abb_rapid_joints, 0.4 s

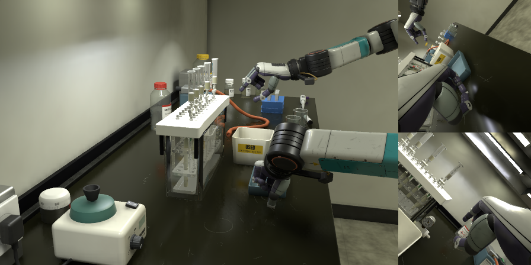R joints 53 53 -75 104 -12 -44 81, 626 -205 181, 60 -1 -80, 79 17 59, 20, tips 15 20 122, 15 75 123, 6 36 87, -9 31 78, -18 32 70. L joints 31 36 -38 74 87 -62 -86, 530 187 9, 23 -9 -97, -5 99 -10, 0, tips 17 -38 104, 20 -53 102, 6 -32 76, -8 -29 70, -16 -31 60. Torso joints 577. Camera 496 1061 441, 21 -93 -29, -97 -23 1
T_ROB_R: MoveAbsJ [53.0,53.3,-75.2,103.9,-11.5,-43.7,80.7], vmax, fine, tool0;
T_ROB_R: g_MoveTo 20.5;
T_ROB_R: Set_thumb [15.0,20.1,121.9];
T_ROB_R: Set_index [15.3,74.9,123.3];
T_ROB_R: Set_middle [5.9,36.1,86.6];
T_ROB_R: Set_ring [-8.6,31.4,78.2];
T_ROB_R: Set_little [-18.3,32.2,70.0];
T_ROB_L: MoveAbsJ [31.5,36.4,-37.7,73.7,86.9,-61.7,-85.8], vmax, fine, tool0;
T_ROB_L: g_MoveTo 0.0;
T_ROB_L: Set_thumb [17.5,-38.5,104.0];
T_ROB_L: Set_index [20.1,-53.1,102.2];
T_ROB_L: Set_middle [6.4,-32.3,76.1];
T_ROB_L: Set_ring [-8.3,-28.9,69.6];
T_ROB_L: Set_little [-16.2,-30.7,59.9];
Set_torso [577.1];

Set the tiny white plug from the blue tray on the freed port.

T_ROB_R: g_MoveTo 20.7;
T_ROB_R: Set_thumb [14.9,19.8,121.9];
T_ROB_R: Set_index [15.3,75.7,123.2];
T_ROB_R: Set_middle [6.0,36.4,86.7];
T_ROB_R: Set_ring [-8.7,31.2,77.7];
T_ROB_R: Set_little [-17.9,32.7,70.2];
T_ROB_L: MoveAbsJ [31.8,37.4,-37.4,75.8,86.8,-62.5,-83.9], vmax, fine, tool0;
T_ROB_L: g_MoveTo 0.4;
T_ROB_L: Set_thumb [17.7,-42.6,101.6];
T_ROB_L: Set_index [20.5,-50.3,99.9];
T_ROB_L: Set_middle [6.4,-32.7,73.4];
T_ROB_L: Set_ring [-8.3,-28.2,66.5];
T_ROB_L: Set_little [-15.7,-31.0,60.0];
